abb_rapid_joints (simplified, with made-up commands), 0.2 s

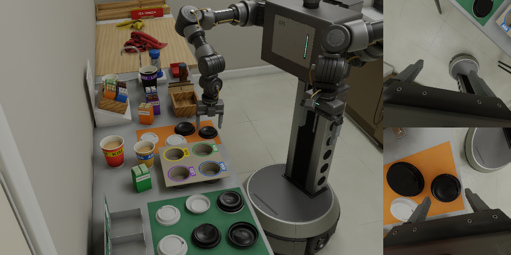R joints 97 7 -118 100 -63 1 116, 489 -81 44, 3 -2 -100, -91 42 -4, 83. L joints -30 131 33 117 -69 29 145, 434 416 282, 0 0 -100, 0 -100 0, 110. Torso joints 718. Base. Camera 1247 1000 955, -43 -70 -57, -84 55 -3
T_ROB_R: MoveAbsJ [97.4,7.3,-118.4,99.8,-62.9,1.0,116.2], v10, fine, tool0;
T_ROB_R: g_MoveTo 83.1;
T_ROB_L: MoveAbsJ [-30.0,131.5,32.9,117.2,-68.5,28.6,145.1], v10, fine, tool0;
T_ROB_L: g_MoveTo 110.0;
Set_torso [718.1];
Set_base [0.0,0.0,0.0];

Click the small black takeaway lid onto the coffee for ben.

T_ROB_R: MoveAbsJ [95.4,7.3,-120.0,99.3,-61.7,-2.0,117.1], v100, fine, tool0;
T_ROB_L: MoveAbsJ [-30.2,131.3,32.9,117.2,-68.4,28.4,145.1], v10, fine, tool0;
Set_torso [719.5];
